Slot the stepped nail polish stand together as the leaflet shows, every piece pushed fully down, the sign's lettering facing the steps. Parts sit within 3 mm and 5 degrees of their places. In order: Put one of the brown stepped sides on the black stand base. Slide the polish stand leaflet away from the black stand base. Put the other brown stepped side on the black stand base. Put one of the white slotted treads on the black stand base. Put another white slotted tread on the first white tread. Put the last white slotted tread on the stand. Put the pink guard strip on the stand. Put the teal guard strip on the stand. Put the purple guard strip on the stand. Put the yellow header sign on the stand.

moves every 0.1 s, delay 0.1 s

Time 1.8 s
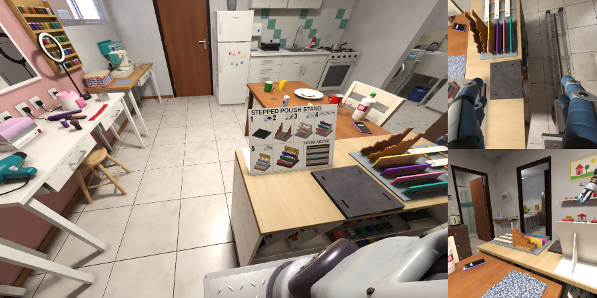C541 R631553300542588522513518402126t518426647i518574647m482574647r482426647e525473243

hold
B500499501
B500496503
B500491506
B500486509
B500482512
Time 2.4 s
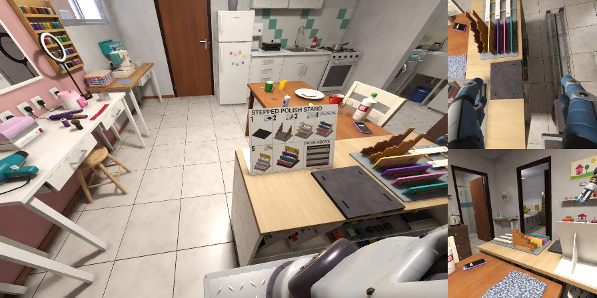C541 R631553300542588522513518402126t518426647i518574647m482574647r482426647e525473243

B500478515
B499473519
B499468522
B499464524
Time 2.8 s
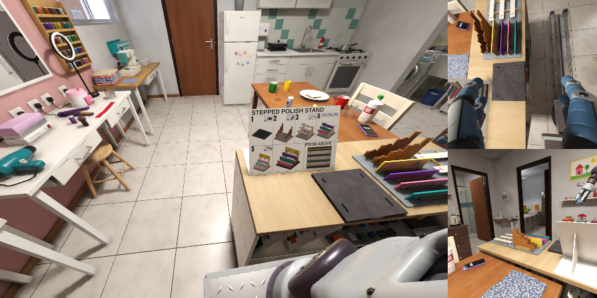C541 R631553300542588522513518402126t518426647i518574647m482574647r482426647e525473243

B498460526
B496456529
B495452532
B494448535
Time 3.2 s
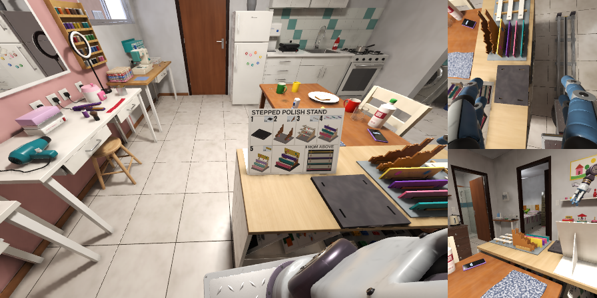C541 R631553300542588521513518402126t518426647i518574647m482574647r482426647e525473243

B492444537
B489441538
B487438540
B486435541
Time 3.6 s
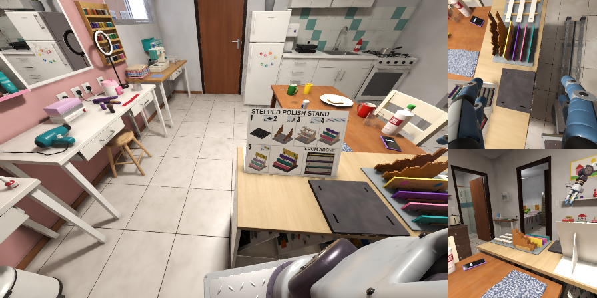C541 R631553300542588521513518402126t518426647i518574647m482574647r482426647e525473243

B483433543
B479431544
B477430546
B475429547
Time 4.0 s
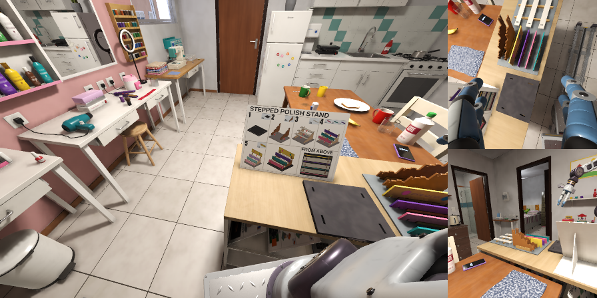C541 R631553300542588521513518402126t518426647i518574647m482574647r482426647e525473243

B471429547
B468428547
B466429547
B463430548
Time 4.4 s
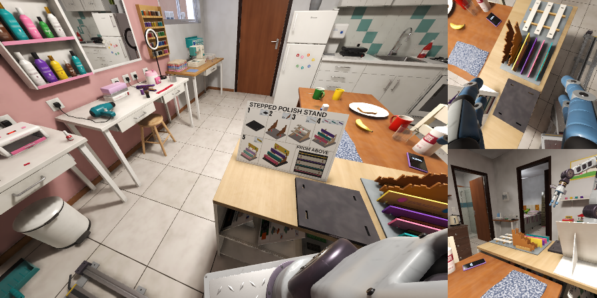C541 R631553300542588521513518402126t518426647i518574647m482574647r482426647e525473243

B461432548
B459434547
B458437546
B457439546
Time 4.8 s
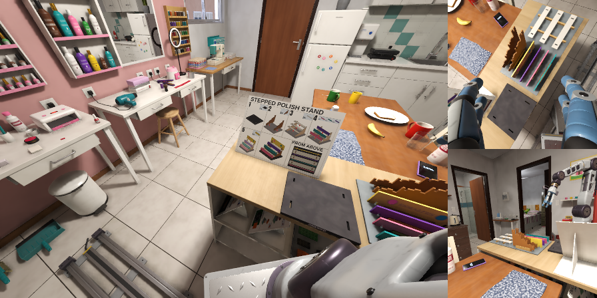C541 R631553300542588521513518402126t518426647i518574647m482574647r482426647e525473243

B456442545
B455446544
B455450542
B456453540
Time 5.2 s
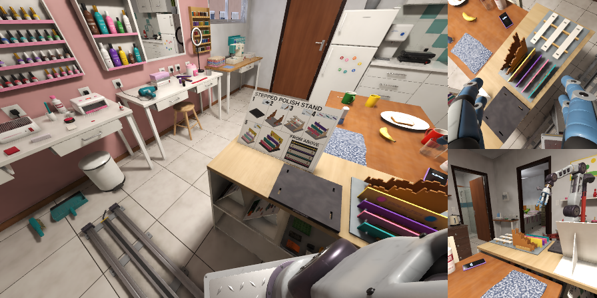C541 R631553300542588521513518402126t518426647i518574647m482574647r482426647e525473243

B457456538
B458460537
B460464535
B462468532
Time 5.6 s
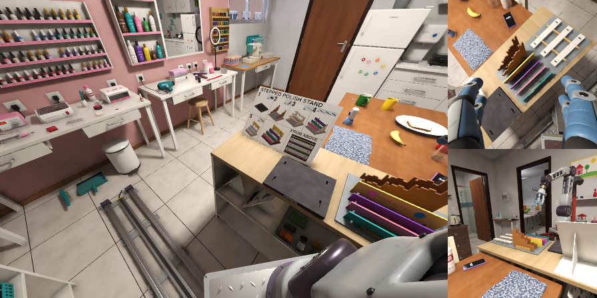C541 R631553300542588521513518402126t518426647i518574647m482574647r482426647e525473243

B465472530
B467475528
B470478525
B473481522
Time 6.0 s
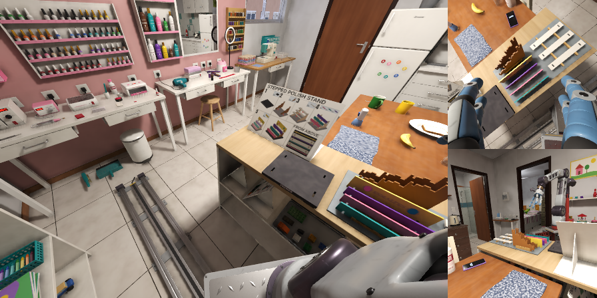C541 R631553300542588522513518402126t518426647i518574647m482574647r482426647e525473243

B477484519
B481487516
B484490513
B487493510
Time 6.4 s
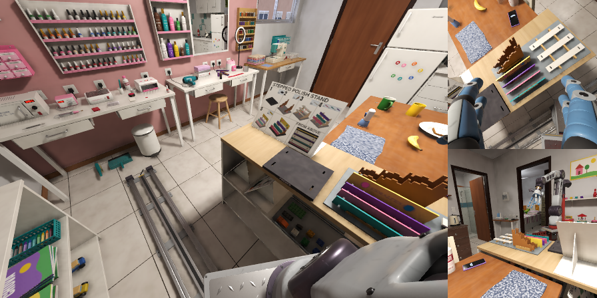C541 R631553300542588522513518402126t518426647i518574647m482574647r482426647e525473243

B491494507
hold
hold
hold
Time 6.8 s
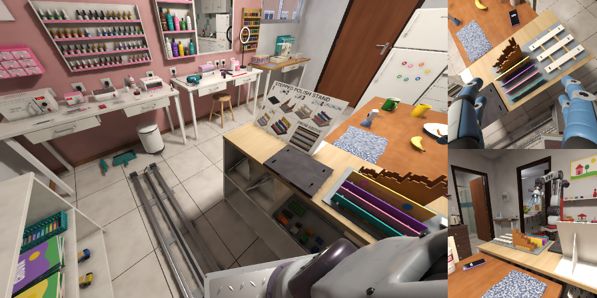C541 R631553300542588522513518402126t518426647i518574647m482574647r482426647e525473243

hold
hold
R500502500
R500506501e499506502
R500513501e498514504
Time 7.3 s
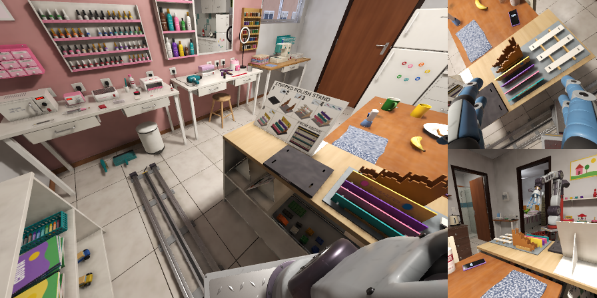C541 R631553300542588522513518402126t518426647i518574647m482574647r482426647e525473243

R499519501e496520506
R500524500e497521507
R500526501e498521507
R500524500e498521506
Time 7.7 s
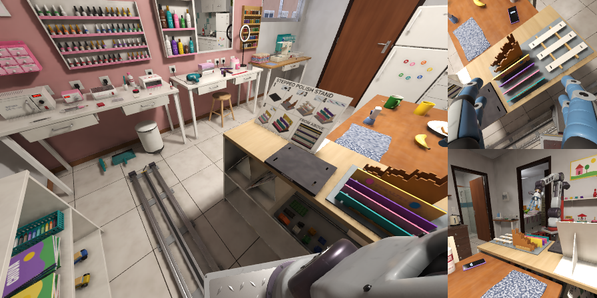C541 R632554299542588522513518402126t518426647i518574647m482574647r482426647e524473243

R500521500e497521505
R500521500e497521505
R500521500e498521505
R500520500e498521504
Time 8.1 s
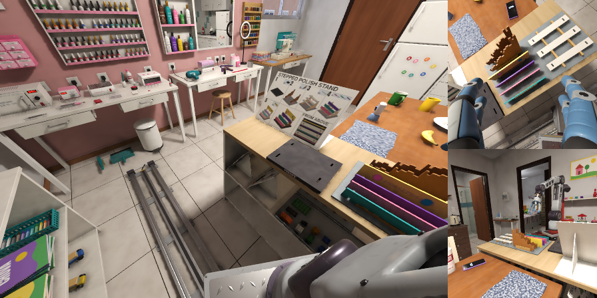C541 R632555297542588522513518402126t518426647i518574647m482574647r482426647e524473244

R500520501e498521503
R499521502e499521503
R499521502e500521502
R500520502e500521502
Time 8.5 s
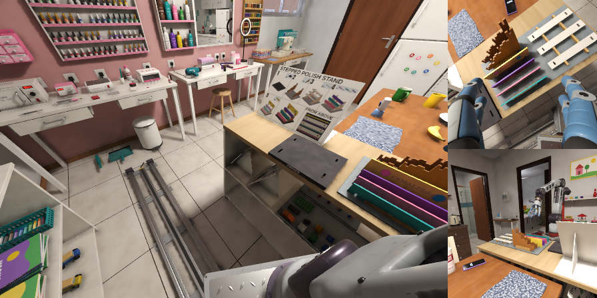C541 R632555296542588522513518402126t518426647i518574647m482574647r482426647e523473244

R500521502e500521502
R500521501e500521502
R500517501e499521501
R500511500e498519500
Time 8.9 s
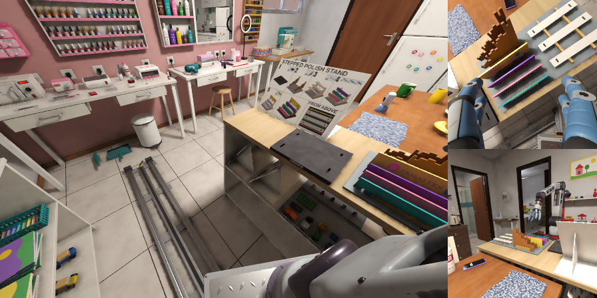C541 R632555296542588522513518402126t518426647i518574647m482574647r482426647e523473244

hold
hold
hold
hold
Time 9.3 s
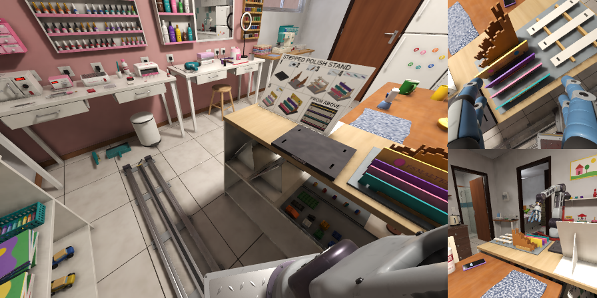C541 R632553295542588522513518402126t518426647i518574647m482574647r482426647e522473244

hold
hold
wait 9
R505502507496496501500t500502500i500498500m500498500r500502500
R511503514493491501500t500506500i500494500m500494500r500506500
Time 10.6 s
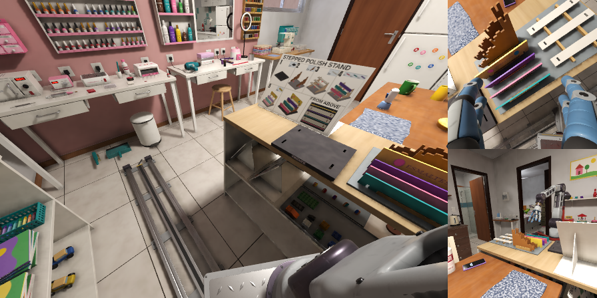C541 R632553296542588521513517402126t518426647i518574647m482574647r482426647e523473244

R515505519490487502500t500509500i500491500m500491500r500509500
R514505520490485503500t500510500i500490500m500490500r500510500
R515506520490484503500t500509500i500490500m500490500r500510500
R514504519491483502500t500507500i500490500m500490500r500510500
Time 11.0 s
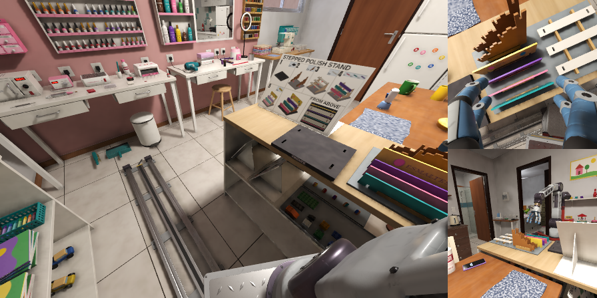C541 R638556303536592516531505405110t518437647i518563647m482563647r482437647e534471248

R514504518492483502500t500506500i500489500m500489500r500511500
R513505518493482501500t500505500i500489500m500489500r500511500
R513505517494481501500t500506500i500489500m500489500r500511500
R512504516496481500500t500507500i500489500m500489500r500511500
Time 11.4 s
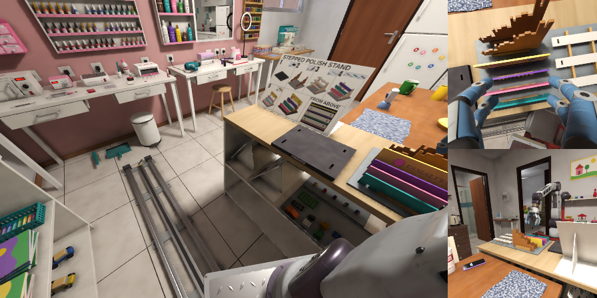C541 R643558311530594513554495416089t518445647i518550647m482550647r482450647e546470254

R512504516496481500500t500508500i500489500m500489500r500511500
R512505516497481499500t500508500i500489500m500489500r500511500
R512505516497481498500t500509500i500488500m500488500r500512500
R512504514496481497500t500509500i500495500m500495500r500505500
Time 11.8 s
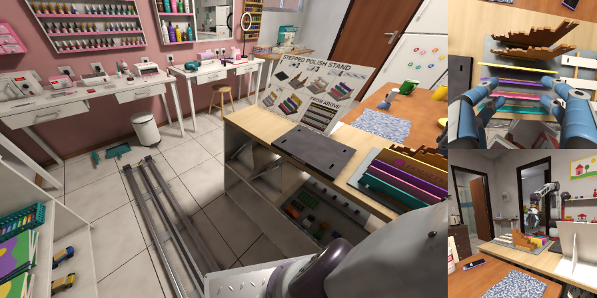C541 R648559318526595516575490435067t518454647i518537647m482537647r482463647e554471259

R511504515496481496500t500509500i500495500m500495500r500505500
R511504515496481496500t500509500i500496500m500496500r500504500
R511504515496482496500t500505500
R511504515496482496500t500506500
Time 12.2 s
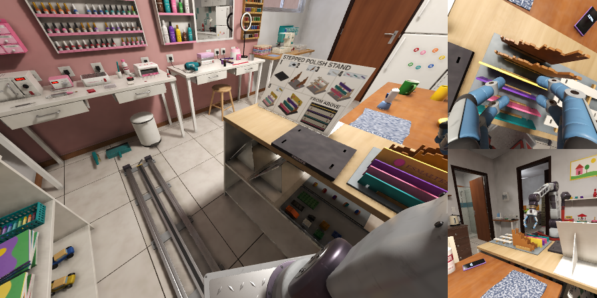C541 R653561324527595517589482458049t518466647i518531647m482531647r482469647e560472263

R511505515496481496500t500504499i500495499m500495499r500505499
R511505515495481496500t500508498i500489497m500489497r500511497
R511505515494482497500t500501500i500501500m500501500r500499500
R511504515492483497500
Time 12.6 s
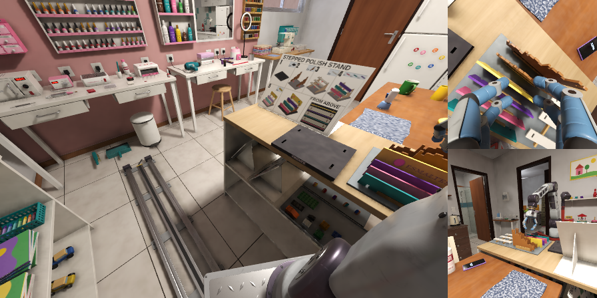C541 R657563330527595518596475485035t518472646i518524646m482524646r482476646e565473268

R511505515491483497500t500498501i500506501m500506501r500494501
R511505515490483497500
R511505515489484498500
R511505515488485499500
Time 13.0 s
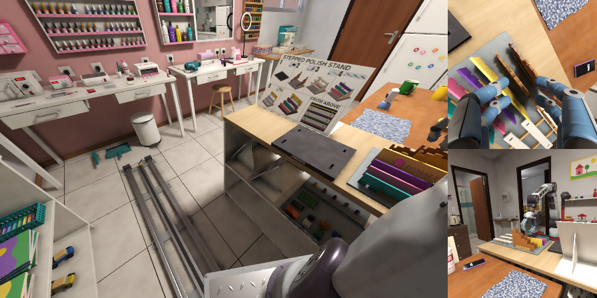C541 R662565336527595512595471512042t518471647i518529647m482529647r482471647e572476274

R511505515487486500500
R511506515487486501500
R510507516486486502500
R511507515486487502500
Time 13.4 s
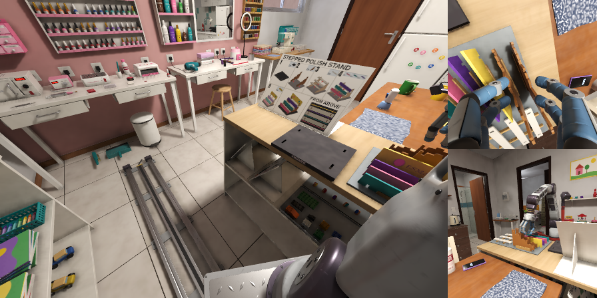C541 R666567342525597499590476536042t518471647i518529646m482529647r482471647e580480282

R511508516486488503500
R511509515485488504500
R510512515485488504500
R509514513487490504500
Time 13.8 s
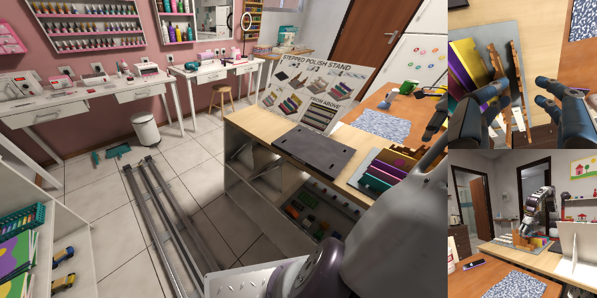C541 R670571348522596483583490556042t518471647i518529646m482529646r482471647e588488294

R506514508491493503500
R502512503496496502500
R500506501
R500502500500500500500
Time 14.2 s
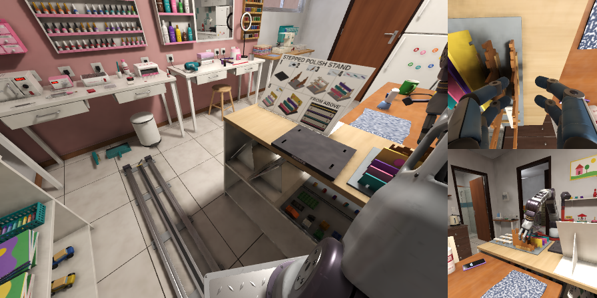C541 R672576351520595475577500563042t518471647i518529646m482529646r482471647e594495302

hold
hold
R494502504
R486503508
R479504513
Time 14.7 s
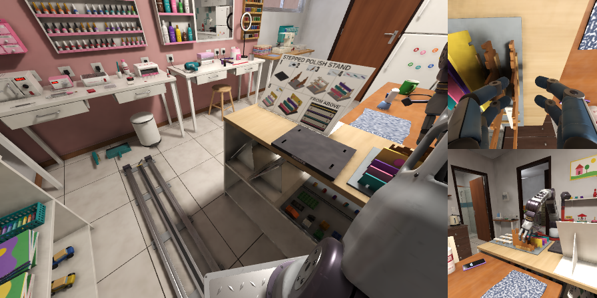C541 R672576351521595475577500563042t518471647i518529646m482529646r482471647e593495302

R476505514500501500500
R479505513
R485503509
R493502505
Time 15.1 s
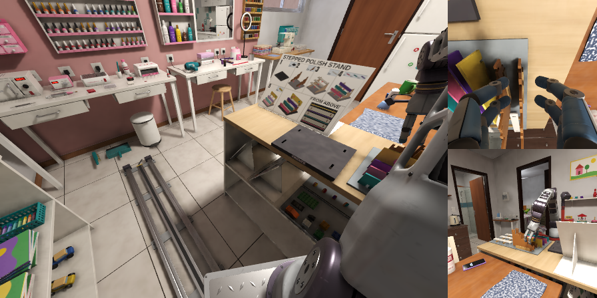C541 R663578356521595475578500563042t518471647i518529646m482529646r482471647e589494304

hold
hold
hold
R502505497t500502500i500498500m500498500r500502500
R504511494t500505500i500495500m500495500r500505500
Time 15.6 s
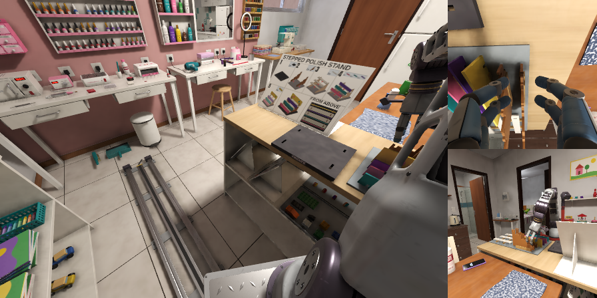C541 R661579358520595475578500563042t518471647i518529646m482529646r482471647e589494304

R504516493499500499500t500505500
R503518494t500505500i500495500m500495500r500505500
R502520496t500505500i500495500m500495500r500505500
R502520498t500505500i500495500m500495500r500505500
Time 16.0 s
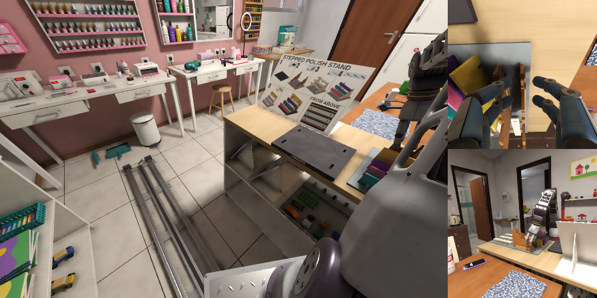C541 R662585355521594474578500563032t518476647i518525646m482525646r482475646e590495304

R501517500t500505500i500495500m500495500r500505500
R500513500t500505500i500495500m500495500r500505500
Rt500505500i500495500m500495500r500505500
R499502500t500505500i500495500m500495500r500505500
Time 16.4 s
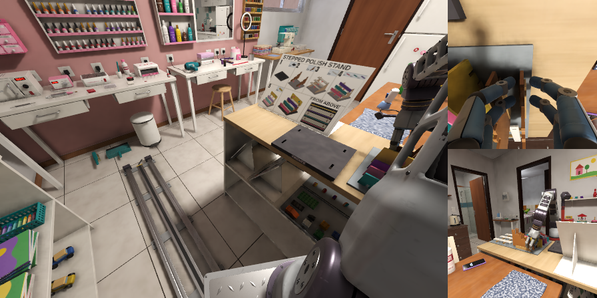C541 R663592355521594474578500563021t518482647i518519646m482519646r482481646e592496306

Rt500505500i500495500m500495500r500505500
R500500500t500505500i500495500m500495500r500505500
Rt500505500i500495500m500495500r500505500
Rt500505500i500495500m500495500r500505500
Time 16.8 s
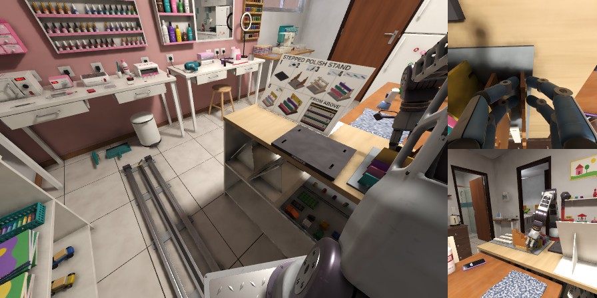C541 R663592355521594474578500563009t518488647i518513647m482513647r482487647e591496306

Rt500505500i500495500m500495500r500505500
Rt500500499i500499500m500499500r500505500
Rt500502499i500497499m500497499r500502499
Rt500516492i500478489m500478489r500520489
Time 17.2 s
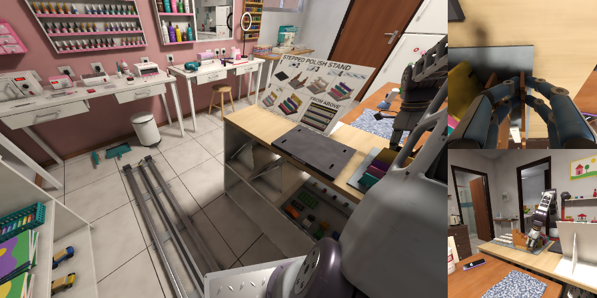C541 R663592355521594474578500563003t518491647i518511647m482511647r482491647e591496306

Rt500527484i500463475m500463475r500535476
Rt500533477i500456465m500456465r500542466
Rt500532478i500457466m500457466
R500498500r500541468
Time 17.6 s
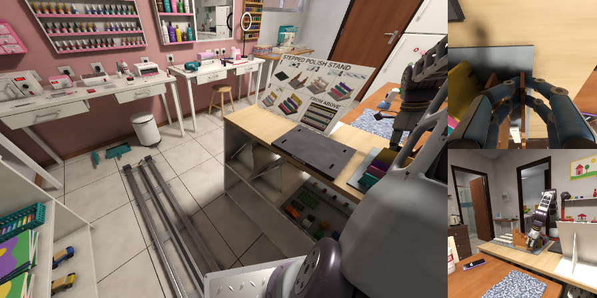C541 R663592355521594474578500563000t518494646i518508646m482508646r482493645e592496306

R500491500
R500483500500499500500
R498476501501498500500
R495472502502496500500
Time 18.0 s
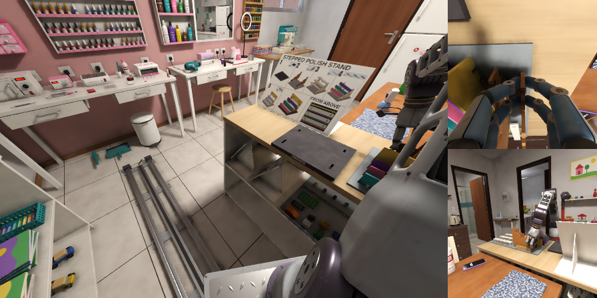C541 R663588355521594475577500563000t518494646i518509646m482508646r482493645e591495305

R486473505506492500500
R477480508509488500500
R471486510511486500500
R471491511511486500500
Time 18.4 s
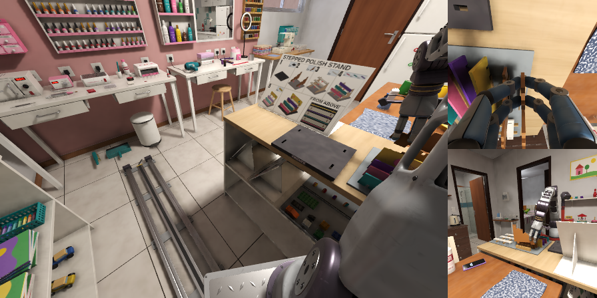C541 R656578358524596487568493573000t518494646i518509646m482508646r482493645e584488299

R471493510511485500500
R472496510510485500500
R472497510510484500500
R472498511509484500500
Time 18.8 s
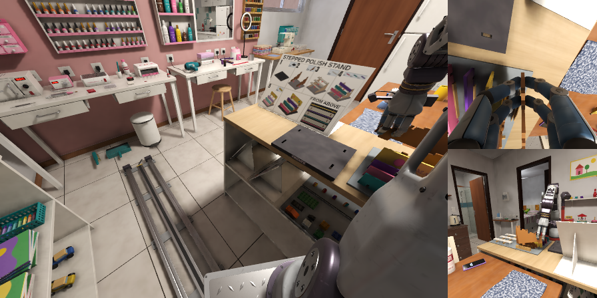C541 R644576363525597507552481583000t518494646i518509646m482508646r482493645e574481290

R472497510508483500500
R472499511507483500500
R471499511505482499500
R470499512503482499500
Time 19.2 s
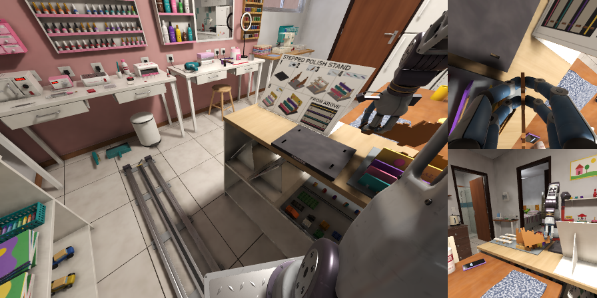C541 R632575367522595523530471591000t518494646i518509646m482508646r482493645e568477284

R470499512500482498500
R470500513499482497500
R470501513498481497500
R470501512497482497500
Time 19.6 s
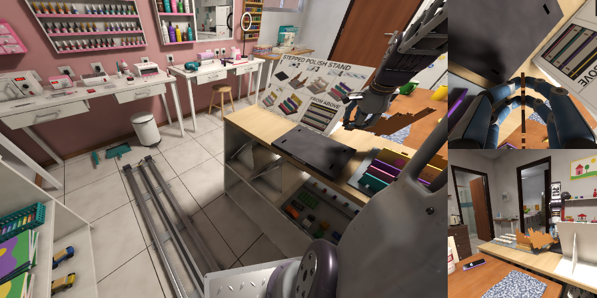C541 R619575373518594529504470595000t518494646i518509646m482508646r482493645e563476282

R470501512496482496500
R470500513496483496500
R471501513494484495500
R471501513492485493500
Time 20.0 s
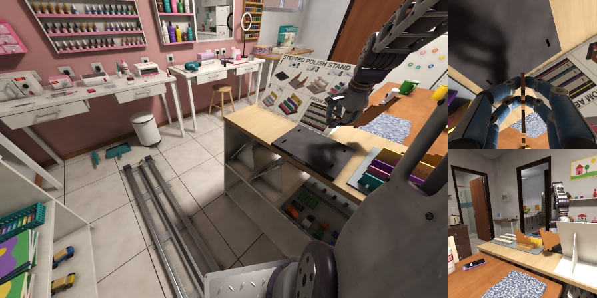C541 R607575378516595527479476595000t518494646i518509646m482508646r482493645e560476283

R471501513491485492500
R472502513490486492500
R472503513490487492500
R471503513490488491500t500530480
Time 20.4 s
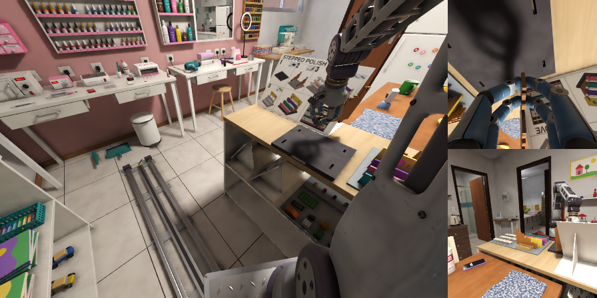C541 R595576383522596518458493590000t519494645i518509646m482508646r482493645e556477288

R470503513490488490500
R470505513490488490500
R469506513491488490500
R470509513491489491500
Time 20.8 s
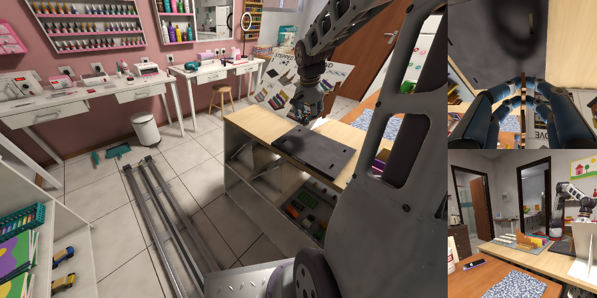C541 R583578388533594509443512581000t519494645i518509646m482508646r482493645e552479296

R477511510493492493500
R486512506496495495500
R494510503498497497500
R498509501499498499500
